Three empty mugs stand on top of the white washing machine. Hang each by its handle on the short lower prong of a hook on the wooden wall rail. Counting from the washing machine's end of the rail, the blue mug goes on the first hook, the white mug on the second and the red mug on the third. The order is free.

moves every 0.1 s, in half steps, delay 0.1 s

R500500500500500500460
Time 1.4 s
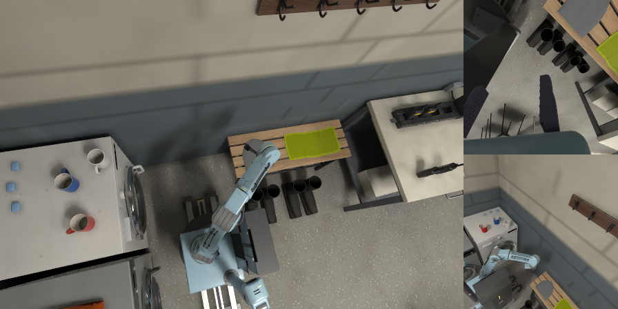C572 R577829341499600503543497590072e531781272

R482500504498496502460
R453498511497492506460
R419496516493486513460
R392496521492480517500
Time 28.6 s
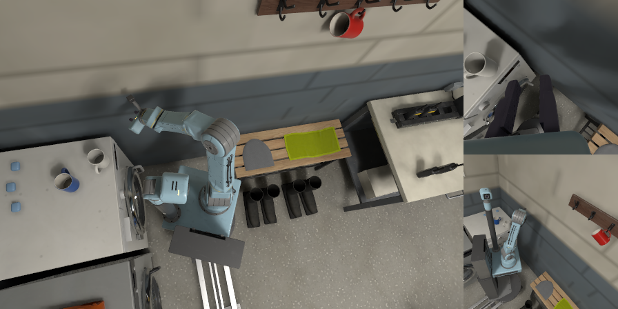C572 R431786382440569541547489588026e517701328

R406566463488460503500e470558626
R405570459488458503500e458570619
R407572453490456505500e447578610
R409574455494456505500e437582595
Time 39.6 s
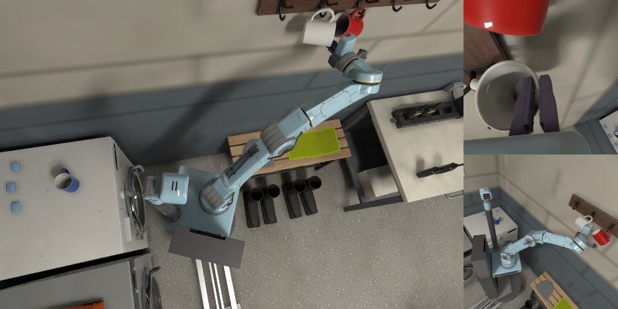C572 R607687415455522587516597484007e567712333

R494514523520500494500
R496514520523500494500
R500514520523502494500
R504514518523502494500
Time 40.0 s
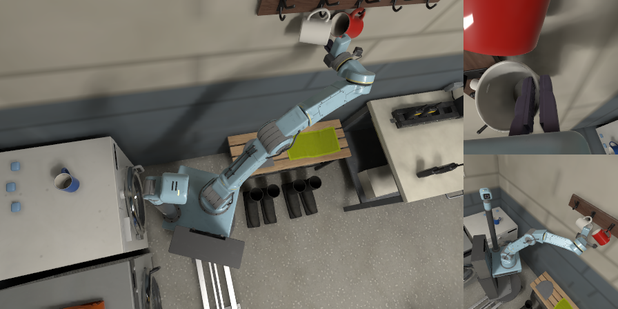C572 R606690419456513589519598495007e564711333

R504512518521500494500
R503508512514500497500
hold
hold
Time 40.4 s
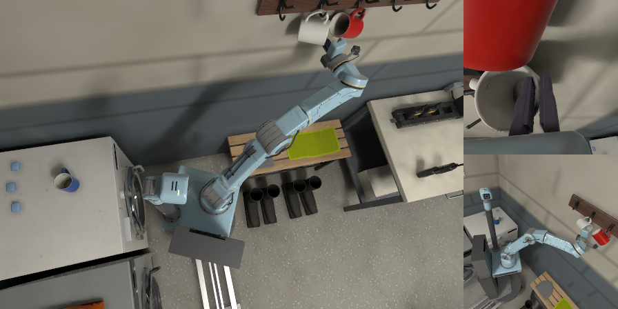C572 R606692423456501590523597511007e563710333

hold
R504508500498502496518
R506508499
R506508497500500498500
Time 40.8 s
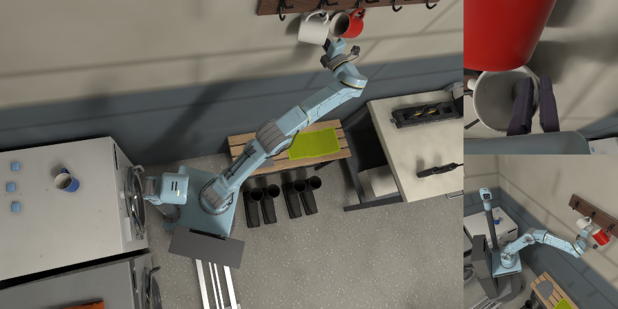C572 R607693423457502590524597510013e563710332

R505506493
R513502487
R520498476
R527498467
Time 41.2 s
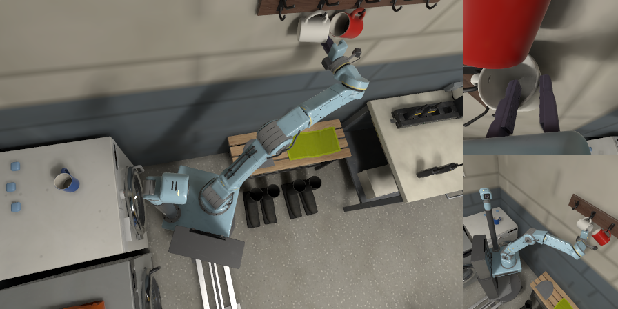C572 R609693421456502590525596510025e564710332

R528498461
R531496451
R527496447
R517498464
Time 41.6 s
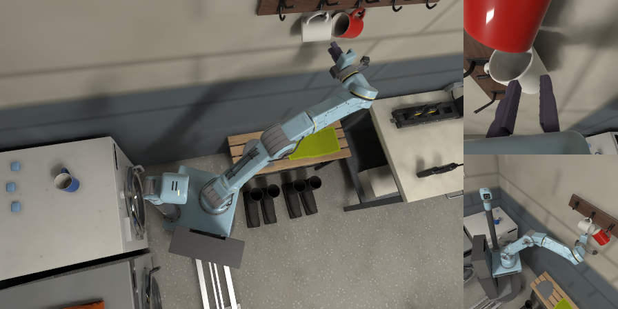C572 R615693411457502590525596510025e567711329

R505500487
hold
hold
hold
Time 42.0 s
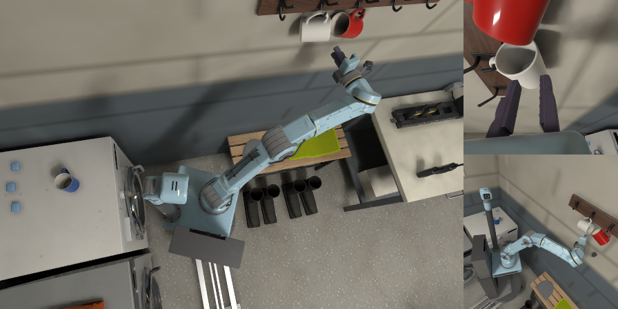C572 R616693408456502590525596510025e567710327

hold
hold
hold
hold
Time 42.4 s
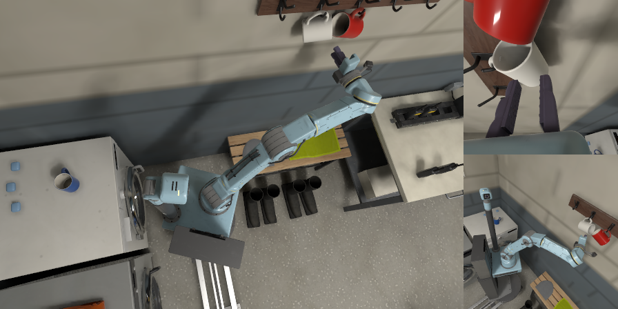C572 R616693408456502590525596510025e567710327

hold
hold
hold
hold
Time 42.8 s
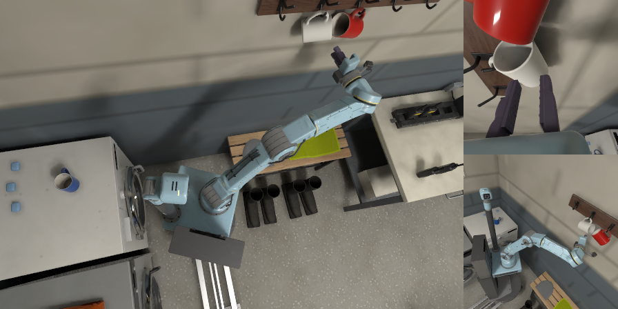C572 R616693408456502590525596510025e567710327

hold
hold
hold
R502500496505498493500
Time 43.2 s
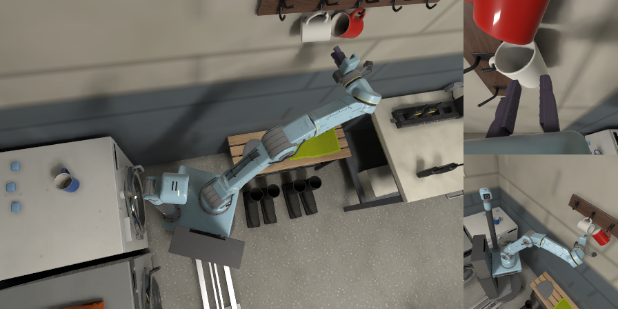C572 R616693408456502590525596510025e567710327

R499506488511496485500
R472534485506498477500
R436560484495500474500
R404570489490500479500
